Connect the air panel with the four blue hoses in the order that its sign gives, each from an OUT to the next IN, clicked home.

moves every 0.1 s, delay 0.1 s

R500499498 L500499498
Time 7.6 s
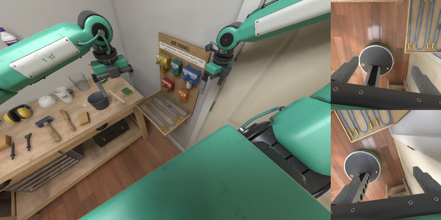C550 R557589358500600501586500550110e615487301 L454581345500600500586500551110e387547285 E469550

B500503498
B498509491
B496518482
B495528474
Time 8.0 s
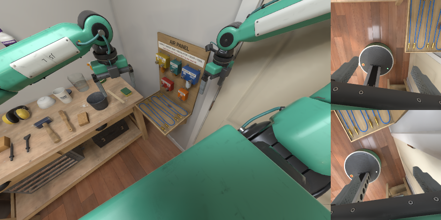C550 R557589357500600500586500550110e614487301 L454582345500600499586501551110e386547284 E469550

B494537466
B493546458
B492552452
B492558446
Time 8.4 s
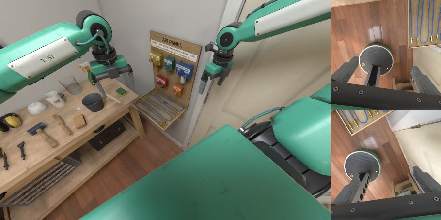C550 R557589357500600501586500550110e615487304 L454581345500600500586500551110e387547284 E469550

B492562441
B491566438
B491569436
B491569436
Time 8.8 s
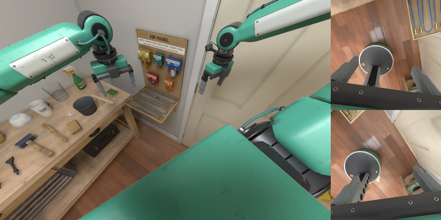C550 R557589358500600500586500550110e615487305 L454581345500600500586501551110e387547284 E469550

L498499498 B491568436
B491566438
B491564440
B491560444
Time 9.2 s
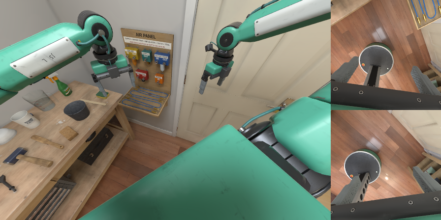C550 R557589358500600501586500550110e616487306 L454581345500600500586500551110e388547285 E469550

B492553450
B493547457
B494540463
B495530471
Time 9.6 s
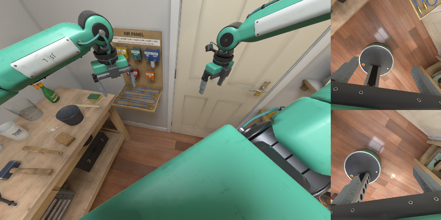C550 R557589358500600501586500550110e616488305 L454581345500600500586500551110e388547286 E469550

B496521479
B498513488
B500505494
B504502491
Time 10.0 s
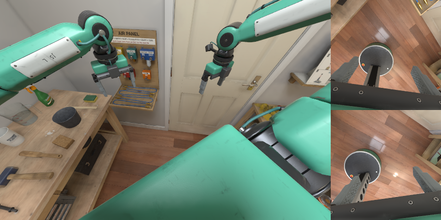C550 R557589358500600501586500550110e616488302 L454581345500600500586500551110e388547286 E469550

B508504480
B513508466
B517511454
B521513445
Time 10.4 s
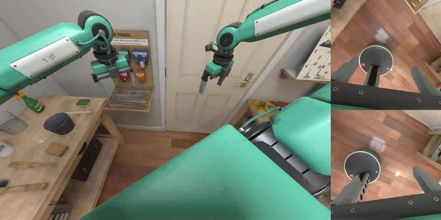C550 R557589358500600501586500550110e614487302 L454581345500600500586501551110e386547282 E469550

B525515437
B528516430
B529516426
B530516423
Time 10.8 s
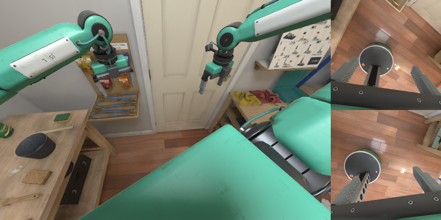C550 R557589358500600501586500550110e615487303 L454581345500600500586500551110e387547281 E469550

B531517422
B529517425
B527516429
B525514436
